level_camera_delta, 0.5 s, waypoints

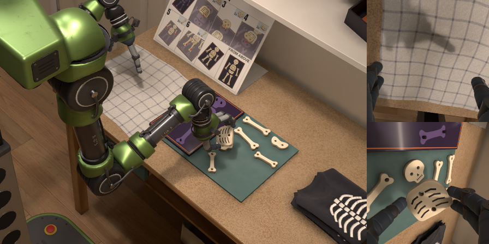R 223 1346 1193, 57 73 38, 42 -65 64, 60, tips 0 -39 145, 12 36 146, -12 41 146. L -111 1335 1510, 0 100 0, 78 0 -63, 126, tips 0 75 145, 12 -74 147, -12 -74 147. Base. Camera 2248, 5 73 68, 100 -7 0

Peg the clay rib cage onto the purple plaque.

R495500520521520512485t500514498i500491498m500486498 L500500500 B500500500
